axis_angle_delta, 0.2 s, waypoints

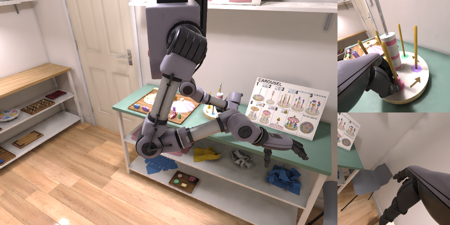R 380 -302 307, 36 -12 -92, 93 13 35, 96, tips 15 -12 123, 26 105 124, 5 106 125, -16 106 122, -40 102 103. L 342 431 60, 24 27 -93, 69 -73 -3, 11, tips 14 -30 124, 22 -59 126, 5 -53 125, -12 -42 59, -27 -39 53. Base. Camera -1 -911 885, -3 85 -52, 100 1 -4

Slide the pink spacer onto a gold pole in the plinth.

right position: 0.0 0.0 0.0; thumb: 0.0 0.0 0.0; index: 0.0 0.0 0.0; middle: 0.0 0.0 0.0; ring: 0.0 0.0 0.0
left position: 0.0 0.0 -0.1; rotation: -0.72 0.05 -0.69 0.1; gripper: 1.2; thumb: 0.0 -0.1 -0.1; index: 0.0 -0.1 0.0; middle: 0.0 -0.1 0.0; ring: 0.0 0.0 0.0; little: 0.0 0.0 0.0
base: 0.0 0.0 0.0
